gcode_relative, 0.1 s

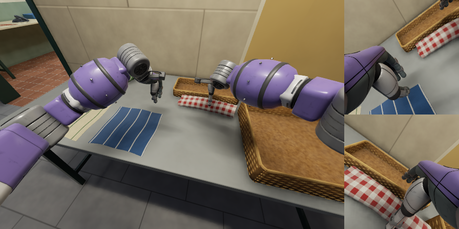R 741 -28 108, 21 0 -98, 98 0 21, 96, tips 16 -13 123, 22 106 124, 4 107 126, -13 107 122. L 619 201 134, 0 0 -100, -100 0 0, 22, tips 15 -28 124, 21 -65 126, 4 -65 125, -12 -66 122. Base. Head 14 43. Camera 180 21 471, 71 18 -68, 25 -97 0

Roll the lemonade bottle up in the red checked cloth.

T1 G91 G1 X0.6 Y-0.5 Z-2.0 A-0.1 B0.2 C-0.8 S96.0
T1 M100 (thumb) -0.4 3.0 0.3
T1 M100 (index) -0.5 -5.0 0.5
T1 M100 (middle) 0.0 -2.9 -0.6
T1 M100 (ring) 0.0 -2.9 0.0
T2 G91 G1 X0.0 Y0.0 Z0.0 A0.0 B0.0 C0.0 S22.7
